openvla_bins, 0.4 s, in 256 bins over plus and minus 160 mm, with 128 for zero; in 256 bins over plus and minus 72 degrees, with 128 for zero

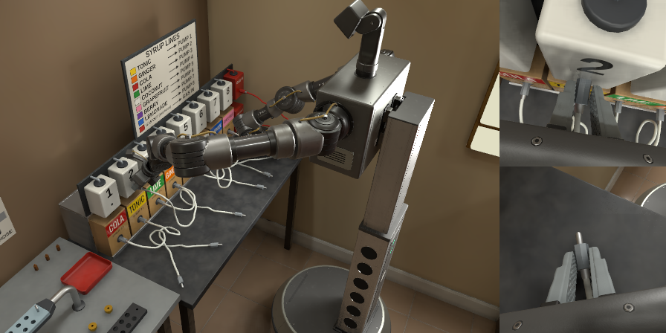R 127 -53 2131, 58 55 61, 24 60 -76, 16. L -401 66 1618, -53 46 71, 47 -54 70, 18. Camera 1295, 1 -78 -62

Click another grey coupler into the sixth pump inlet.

128 128 128 128 128 128 0 128 128 128 128 128 128 66
